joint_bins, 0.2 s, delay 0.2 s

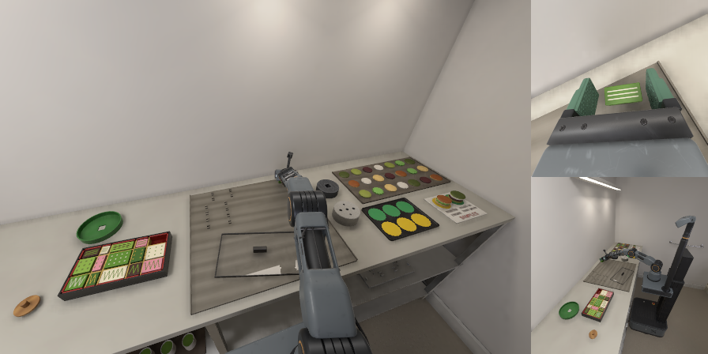R joints 16 68 50 -28 4 -150, 805 -220 59, 80 -27 -53, -32 -95 0, 75. Torso joints 490. Base. Head -18 37. Camera 23 139 682, 76 -25 -60, -31 -95 0

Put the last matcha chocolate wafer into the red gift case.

128 129 127 131 128 125 187 128 128 128 128 128 128
